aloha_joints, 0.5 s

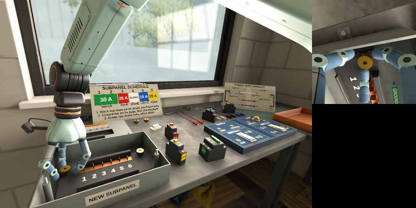R joints -34 46 84 10 47 70, 424 360 28, -15 15 -98, 71 -68 -21, 35, tips 0 -27 147, 22 11 146, -21 13 145. Torso joints 275. Base. Camera 33 279 330, 86 -41 -30, -42 -91 5
[-0.585, 0.803, 1.462, 0.181, 0.817, 1.221, 0.25, 0.000, -0.027, 0.147, 0.022, 0.011, 0.146, -0.021, 0.013, 0.145, 0.275, 0.000, 0.000, 0.000]

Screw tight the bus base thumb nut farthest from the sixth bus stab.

[-0.590, 0.832, 1.395, 0.149, 0.903, 1.020, 0.12, 0.000, -0.015, 0.147, 0.014, 0.008, 0.147, -0.015, 0.009, 0.146, 0.275, 0.000, 0.000, 0.000]
